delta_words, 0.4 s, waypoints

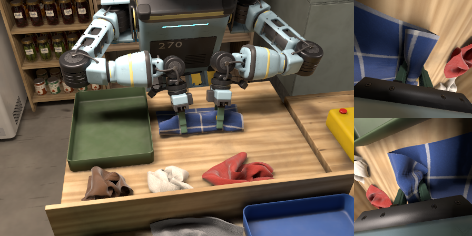R 10 807 967, 14 91 -38, -13 40 91, 27. L 130 805 986, -5 92 -40, 13 -39 -91, 27. Base. Camera 832, -1 62 78, 100 1 0

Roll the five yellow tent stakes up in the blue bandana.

R right 6 up 5 near 4 tipnear 17 tipright 2 close 4 L right 5 up 5 near 4 tipnear 16 tipright 2 close 4 B500500500
